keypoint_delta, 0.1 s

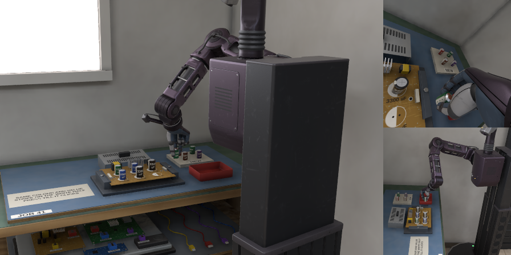R -50 453 1482, 0 100 0, 35 0 94, 14, tips 13 25 104, 19 51 105, 4 53 105, -8 31 50, -18 33 48. Base. Camera 566, 0 24 97, 100 -1 0

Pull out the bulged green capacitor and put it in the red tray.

R553501523507501514497501487t502517494i498490496m500491496r500500500l500501500 B500500500
